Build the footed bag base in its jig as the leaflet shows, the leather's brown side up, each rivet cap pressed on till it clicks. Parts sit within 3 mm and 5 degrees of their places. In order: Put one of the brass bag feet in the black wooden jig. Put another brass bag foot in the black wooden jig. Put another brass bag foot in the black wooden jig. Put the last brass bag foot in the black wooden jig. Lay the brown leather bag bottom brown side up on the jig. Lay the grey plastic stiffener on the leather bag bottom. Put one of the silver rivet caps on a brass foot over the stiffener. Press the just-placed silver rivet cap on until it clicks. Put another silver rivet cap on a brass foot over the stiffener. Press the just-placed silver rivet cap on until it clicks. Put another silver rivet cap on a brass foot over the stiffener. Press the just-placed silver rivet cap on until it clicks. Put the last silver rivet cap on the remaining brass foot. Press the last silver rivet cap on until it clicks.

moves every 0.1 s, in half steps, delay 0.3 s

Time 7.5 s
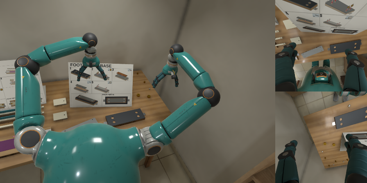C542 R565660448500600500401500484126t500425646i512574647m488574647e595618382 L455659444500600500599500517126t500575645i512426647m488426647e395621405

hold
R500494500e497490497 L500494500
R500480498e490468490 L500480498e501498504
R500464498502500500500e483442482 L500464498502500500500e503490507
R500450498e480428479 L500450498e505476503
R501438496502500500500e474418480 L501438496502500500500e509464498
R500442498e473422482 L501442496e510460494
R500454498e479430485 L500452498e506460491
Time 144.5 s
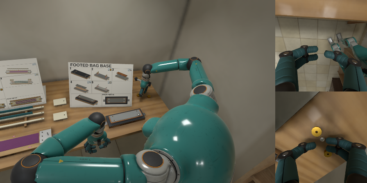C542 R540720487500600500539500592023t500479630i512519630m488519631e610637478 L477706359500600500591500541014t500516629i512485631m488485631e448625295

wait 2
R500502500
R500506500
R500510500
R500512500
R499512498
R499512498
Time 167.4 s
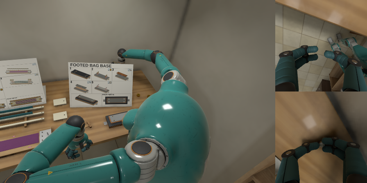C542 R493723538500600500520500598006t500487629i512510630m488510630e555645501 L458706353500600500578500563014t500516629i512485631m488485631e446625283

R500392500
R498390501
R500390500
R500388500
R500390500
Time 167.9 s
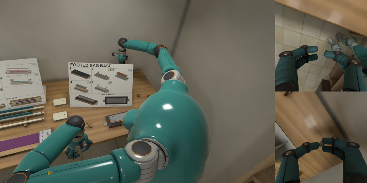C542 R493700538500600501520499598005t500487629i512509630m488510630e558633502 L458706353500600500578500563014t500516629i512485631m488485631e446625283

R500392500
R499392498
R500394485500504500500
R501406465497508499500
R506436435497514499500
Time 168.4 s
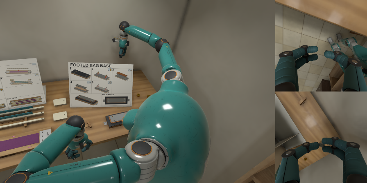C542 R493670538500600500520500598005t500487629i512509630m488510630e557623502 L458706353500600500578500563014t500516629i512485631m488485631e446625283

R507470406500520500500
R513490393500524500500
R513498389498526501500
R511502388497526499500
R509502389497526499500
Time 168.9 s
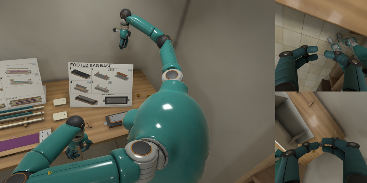C542 R494650525500600500529500596005t500487629i512509630m488510630e560616501 L457706353500600500578500563014t500516629i512485631m488485631e446625283

R510502386498526501500
R510502386498526501500e510486498
R511502388496526500500
R511500388496526500500
R510502386497524499500
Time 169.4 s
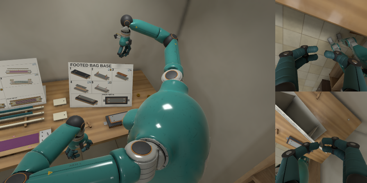C542 R497649496500600501551499586005t500487629i512509630m488510630e569613500 L457706353500600500578500563014t500516629i512485631m488485631e446625283

R511500388498524501500
R511500388498526501500
R510500386497526499500
R506502387497524499500e427492491
R501502390497526499500
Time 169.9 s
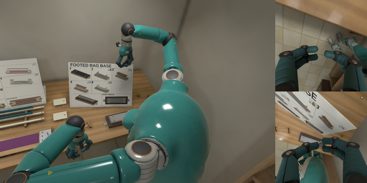C542 R501649466500600501569499572005t500487629i512509630m488510630e564611500 L458706353500600500578500563014t500516629i512485631m488485631e446625283

R484500392496526500500
R465502398497526499500
R454514408497524499500
R453528426498520501500
R466544453498514501500
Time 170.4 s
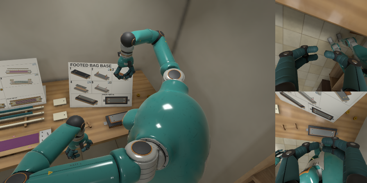C542 R501649437500600501584500554005t500487629i512509630m488510630e543610496 L458706353500600500578500563014t500516629i512485631m488485631e446625283

R481552475
R494538491
hold
R500500500501502502500
hold
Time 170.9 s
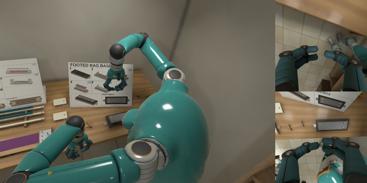C542 R492658420500600500591500541005t500487629i512509630m488510630e522613487 L457706352500600500578500563014t500516629i512485631m488485631e446625283

R500500500500500500500
R500506500
R500528500e502508504
R500554500
R501566502
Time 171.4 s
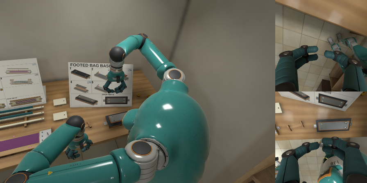C542 R492660420500600500592500540005t500487629i512509630m488510630e522614488 L458706353500600500578500563014t500516629i512485631m488485631e446625283

R501568502
R500568500
R500570500
R500568500
R500568500
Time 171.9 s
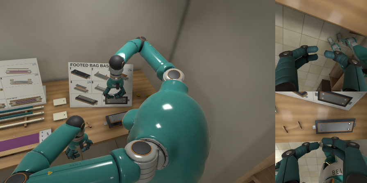C542 R492673420500600500592500540005t500487629i512509630m488510630e521621489 L457706353500600500578500563014t500516629i512485631m488485631e446625283

R500566500
R500568500
R500568500
R500568500e501536497
R502568499
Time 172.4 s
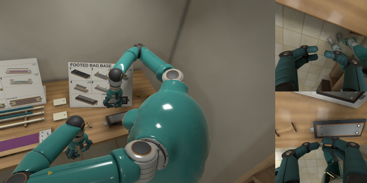C542 R492691420500600500592500540005t500487629i512509630m488510630e521632489 L457706353500600500578500563014t500516629i512485631m488485631e446625283

R503564501
R501552502
R500536500
R500522500
R500512500
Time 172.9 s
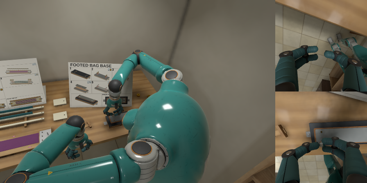C542 R492709420500600500592500540005t500487629i512509630m488510630e521643489 L458706353500600500578500563014t500516629i512485631m488485631e446625283

hold
hold
hold
hold
hold
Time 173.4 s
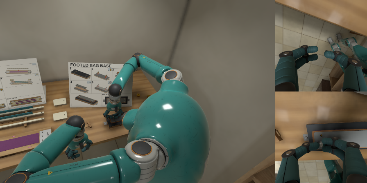C542 R492715420500600499592500540005t500487629i512509630m488510630e522646488 L458706353500600500578500563014t500516629i512485631m488485631e446625283

R499500503
R496500506
R495502509
R496502510
R497502510
R497500510
R495500509
R495502509
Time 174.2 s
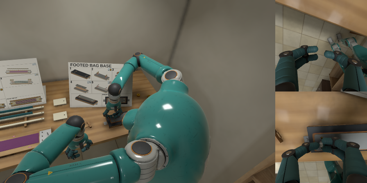C542 R491715422500600499592500540005t500487629i512509630m488510630e523646489 L457706353500600500578500563014t500516629i512485631m488485631e446625283

R497504508t500502499
R498506505
R499508503
R500508500
R500508500
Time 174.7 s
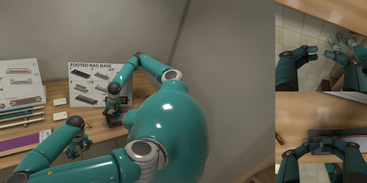C542 R490716424500600499592500540005t500487629i512509630m488510630e524646490 L457706353500600500578500563014t500516629i512485631m488485631e446625283

R500508500
R500506500
R500500500
hold
hold
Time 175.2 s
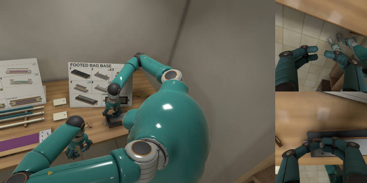C542 R490718424500600499592500540005t500488629i512510630m488510630e524647490 L458706353500600500578500563014t500516629i512485631m488485631e446625283

hold
hold
hold
Rt500501500
Rt500501500
Rt500499500i500501500m500501500
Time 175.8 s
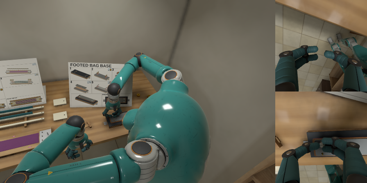C542 R490718424500600499592500540005t500488629i512510630m488510630e524647490 L458706353500600500578500563014t500516629i512485631m488485631e446625283

Rt500498500i500502500m500502500
Rt500496500i500504500m500504500
hold
Rt500499500
Ri500502500m500502500
hold
R504490500
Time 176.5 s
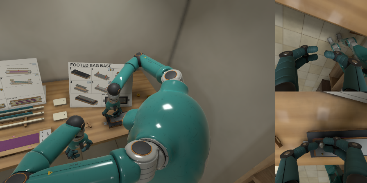C542 R490718424500600499592500540012t500484629i512514630m488514630e524647490 L458706353500600500578500563014t500516629i512485631m488485631e446625283

R507480501t500499501
R515482505
R523492508
R520502507
R510508503
R502510499
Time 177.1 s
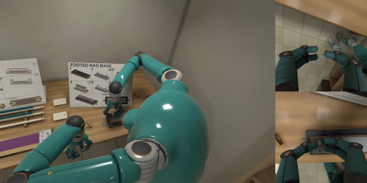C542 R492715425500600499592500540014t500484629i512515630m488515630e525645491 L457706353500600500578500563014t500516629i512485631m488485631e446625283

R500510500
R500510500
R503512501
R503512501
R503514501t500498503
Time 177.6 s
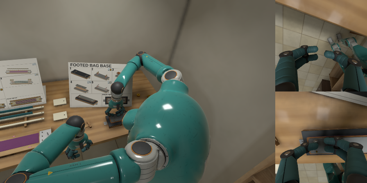C542 R494716425499600499592501540013t500485628i512515630m488515630e527645492 L458706352500600500578500563014t500516629i512485631m488485631e446625283

R503514501t500497504
R503516501t500497505
Rt500496506
Rt500495507
R505504502
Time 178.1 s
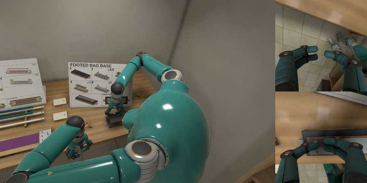C542 R493716425499600499592502540012t500486626i512515630m488515630e528646492 L458706352500600500578500563014t500516629i512485631m488485631e446625283

R505492502t500494508
R503484501t500494507
R500476500
R498480501t500499500
R500492500t500503496
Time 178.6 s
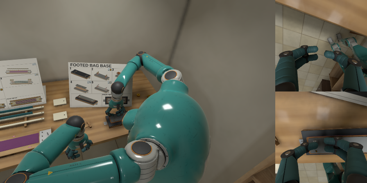C542 R494715426499600499592501540015t500483631i512515630m488515630e528645492 L458706353500600500578500563014t500516629i512485631m488485631e446625283

hold
hold
R500482500t500499498i500503500m500503500
R500462500t500497499i500504500m500504500
R497430499
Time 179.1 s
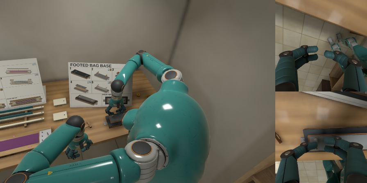C542 R494712426500600500592500540015t500483631i512515630m488515630e527643492 L457706353500600500578500563014t500516629i512485631m488485631e446625283

R500406500
R500392500i500501500e501428502
R504392505500504500500e508426503
R514402524499514498500
R525416546499526498500
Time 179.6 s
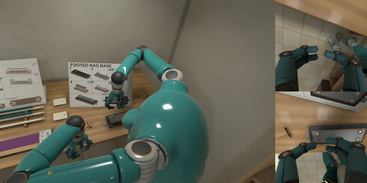C542 R494695426499600500592501540021t500480629i512518630m488518630e527635493 L457706353500600500578500563014t500516629i512485631m488485631e446625283

R530436559500534500500
R535456566502538499500
R538466567501538497500
R538466567499538498500
R539464569500538500500
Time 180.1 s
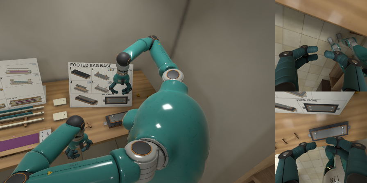C542 R500673436499600500598501520022t500480629i512519630m488519630e539619497 L458706353500600500578500563014t500516629i512485631m488485631e446625283

R539464569500540500500
R537466569500540500500
R536466567502538499500
R536466567501538497500
R536468567499538498500
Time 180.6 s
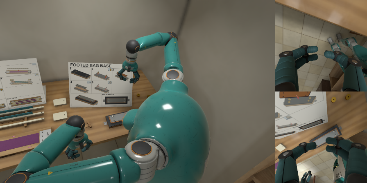C542 R511662456499600500598501480022t500480629i512519630m488519630e572609499 L458706353500600500578500563014t500516629i512485631m488485631e446625283

R534474568500540500500
R530482570502540499500
R524492570502538499500
R519500568502538499500
R514510568500538500500
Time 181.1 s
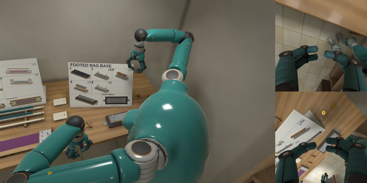C542 R519655472499600500587501450022t500480629i512519630m488519630e589604494 L458706353500600500578500563014t500516629i512485631m488485631e446625283

R510520567500538500500
R506530569502540499500e506504500
R502538568502540499500
R497546566502538499500
R497552566502538499500
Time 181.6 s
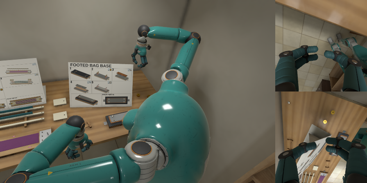C542 R523659492500600500560500420022t500480629i512519630m488519630e598602490 L458706353500600500578500563014t500516629i512485631m488485631e446625283

R495552567501538502500
R495552567501538502500
R495550567502538499500
R495550567502540499500
R495552567503540501500
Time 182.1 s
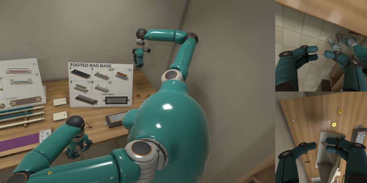C542 R522670508500600500532500405022t500480629i512519630m488519630e595604492 L458706353500600500578500563014t500516629i512485631m488485631e446625283

R495552567503538501500
R495552567500538500500
R495552567500540500500
R495552567503538501500
R495550567503538501500
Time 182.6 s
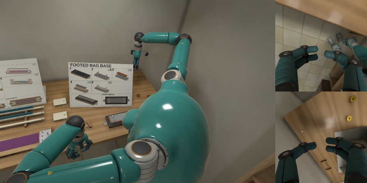C542 R520686528500600500493500400022t500480629i512519630m488519630e586610497 L458706353500600500578500563014t500516629i512485631m488485631e446625283

R495550567502538499500
R495552567502538499500
R494558565501536502500
R495564558501534502500e447544508
R497566540502524499500
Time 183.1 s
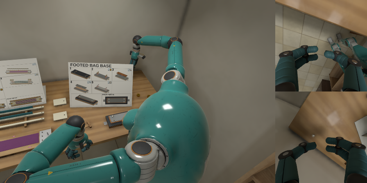C542 R518698544500600500461500408022t500480629i512519630m488519630e577618501 L458706353500600500578500563014t500516629i512485631m488485631e446625283

R496562523502514499500
R500554511502506499500
R500538504
R501522502
R500512500
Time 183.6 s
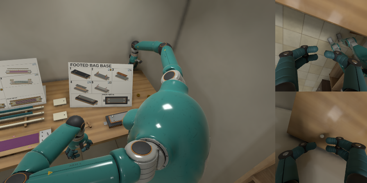C542 R517715555500600499441500419022t500480629i512519630m488519630e564630503 L457706353500600500578500563014t500516629i512485631m488485631e446625283

hold
hold
hold
hold
hold
hold
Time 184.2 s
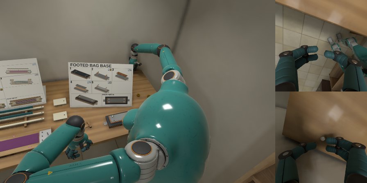C542 R517719556500600500441500419022t500480629i512519630m488519630e563634503 L458706353500600500578500563014t500516629i512485631m488485631e446625283

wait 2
R500504500
R502508499
R501512497
R501512497
R501512497
R502510499
R499510498
R499512498
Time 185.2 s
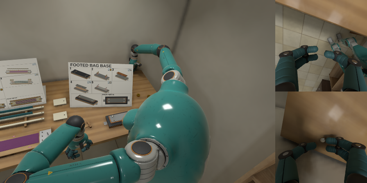C542 R518722555500600500441500419022t500480629i512519630m488519630e562635503 L458706353500600500578500563014t500516629i512485631m488485631e446625283

R500512500
R500512500
R500512500
R500512500
R500512500
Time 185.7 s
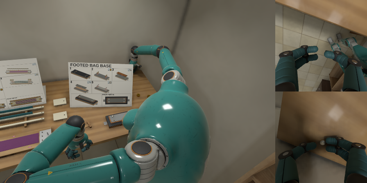C542 R518724555500600500441500419022t500480629i512519630m488519630e562636503 L458706353500600500578500563014t500516629i512485631m488485631e446625283

R500512500
R500500500
Rm500501501
Ri500501501
hold
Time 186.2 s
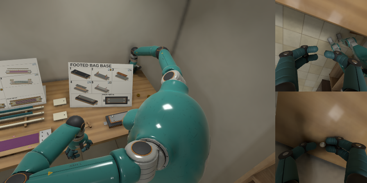C542 R518727555500600500441500419021t500480629i512519630m488519630e561638503 L458706352500600500578500563014t500516629i512485631m488485631e446625283

hold
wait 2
Rt500504500i500496500m500496500
R500502500t500505500i500495500m500495500
hold
Rt500503500i500495500m500495500
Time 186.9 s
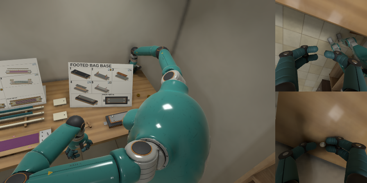C542 R518726555500600500441500419022t500480629i512519630m488519630e561637503 L458706353500600500578500563014t500516629i512485631m488485631e446625283

Rt500503500i500496500m500496500
Rt500503500i500496500m500496500
Rt500503500i500496500m500496500
Rt500504500i500496500m500496500
Rt500499500i500501500m500498500
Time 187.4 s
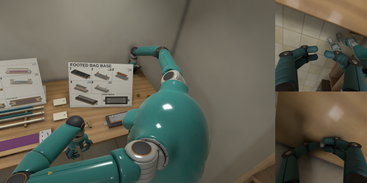C542 R518726555500600500441500419008t500486629i512512630m488512630e561637503 L458706353500600500578500563014t500516629i512485631m488485631e446625283

Rt500500499i500500499m500500499
Rm500501500
Rt500502499i500498500m500499500
hold
hold
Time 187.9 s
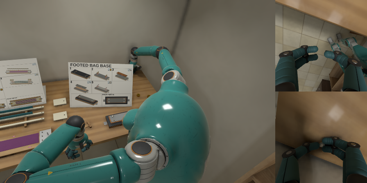C542 R518727555500600500441500419005t500487629i512510630m488509630e561637503 L458706353500600500578500563014t500516629i512485631m488485631e446625283

hold
R500496500
R500488500
R501474502
R500458500
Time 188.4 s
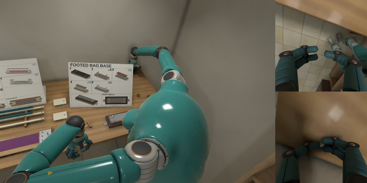C542 R518726555500600500441500419004t500488629i512509630m488509630e561637503 L458706353500600500578500563014t500516629i512485631m488485631e446625283

R500432496500498500500
R500408489500492500500
R501402471500482500500
R501410454498472501500
R503422445498466501500
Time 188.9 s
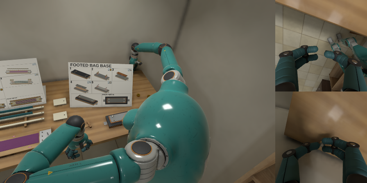C542 R518714555500600501442501419004t500488629i512509630m488509630e564632503 L457706353500600500578500563014t500516629i512485631m488485631e446625283

R502430441500462500500
R503434438499462498500
R501432439497462499500
R504434440497462499500
R501432439498460501500
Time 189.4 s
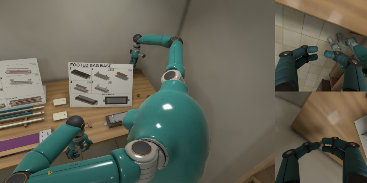C542 R519692541500600501468501405004t500488629i512510631m488509630e578616500 L458706353500600500578500563014t500516629i512485631m488485631e446625283

R503434438498460501500
R503434438497462499500
R501432439499462498500
R499434440499462498500
R500442437497462499500
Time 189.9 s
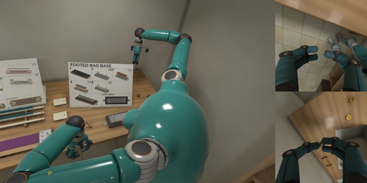C542 R520674525499600501503501400004t500488629i512510631m488509630e588608496 L458706353500600500578500563014t500516629i512485631m488485631e446625283

R498450436498462501500
R494460433498462501500
R492468432499462498500
R489480429499462498500
R485488426498462501500
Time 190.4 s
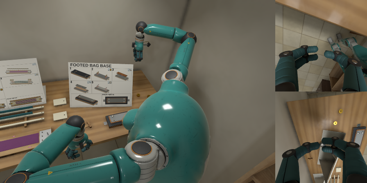C542 R520658508499600501538501408004t500488629i512510631m488509630e593604492 L458706353500600500578500563014t500516629i512485631m488485631e446625283

R484500422498460501500
R480510420497460499500
R475518417497460499500
R473524418500462500500
R475526417500462500500
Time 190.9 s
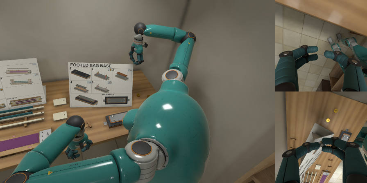C542 R517655488500600501569501427004t500488629i512510631m488509630e592604493 L458706353500600500578500563014t500516629i512485631m488485631e446625283

R474526415498462501500e447512517
R474526415498462501500
R475526417498462501500
R474528415498462501500
R474528415500462500500
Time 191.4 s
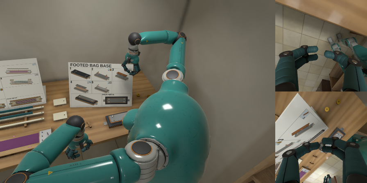C542 R510662464500600501591501459004t500488629i512510631m488509630e576608498 L458706353500600500578500563014t500516629i512485631m488485631e446625283

R475528417500462500500
R475528417497460499500
R474526415497460499500e396522484
R476526415500462500500
R477526417501462502500
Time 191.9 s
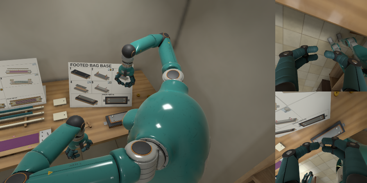C542 R503670442500600500600500494004t500488629i512510631m488509630e550615499 L458706353500600500578500563014t500516629i512485631m488485631e446625283

R475530417498462501500
R477536423498464501500
R481546432500468500500
R488556453500478500500
R492558475498488501500
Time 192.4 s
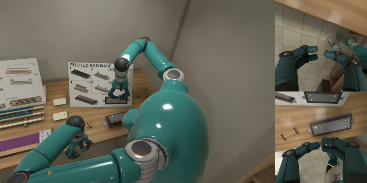C542 R497677420500600500596500529004t500488629i512510631m488509630e522622490 L457706353500600500578500563014t500516629i512485631m488485631e446625283

R496538491
R499514498
hold
hold
R500530500e498512501
